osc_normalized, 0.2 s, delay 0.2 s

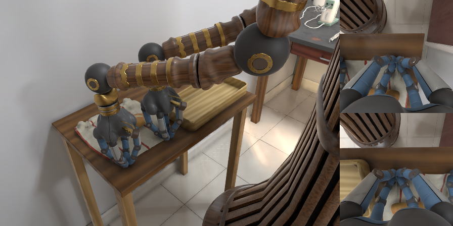R 432 76 20, -16 8 -98, 93 34 -12, 5, tips 0 -12 180, 12 0 180, 1 13 178, -13 -1 179. L 509 235 20, -16 7 -98, -33 94 12, 4, tips 0 12 180, 13 0 180, 0 -12 179, -14 1 179. Base. Camera 124 756 679, 31 -73 -61, -93 -37 -4

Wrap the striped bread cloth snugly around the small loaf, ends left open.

[0.007, 0.001, 0.004, 0.000, 0.000, 0.000, 1.00, 0.000, 0.018, 0.007, -0.024, 0.000, 0.008, -0.001, -0.021, 0.007, 0.016, 0.003, 0.004, 0.001, -0.005, 0.005, 0.000, 0.000, 0.000, 1.00, 0.000, -0.018, 0.004, -0.022, 0.000, 0.004, -0.004, 0.024, 0.009, -0.006, 0.002, -0.001, 0.000, 0.000, 0.000]
